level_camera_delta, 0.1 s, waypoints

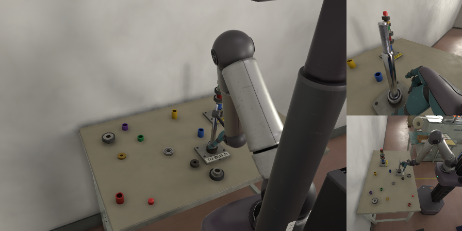R 195 765 928, -42 82 39, 67 0 74, 63, tips 15 -6 124, 15 102 125, 6 43 75, -10 41 66, -21 39 60. Camera 1605, 1 57 82, 100 -1 0

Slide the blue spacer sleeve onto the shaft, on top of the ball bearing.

R530483502499500499482t500513500i500486500m500500500r500500500l500500500
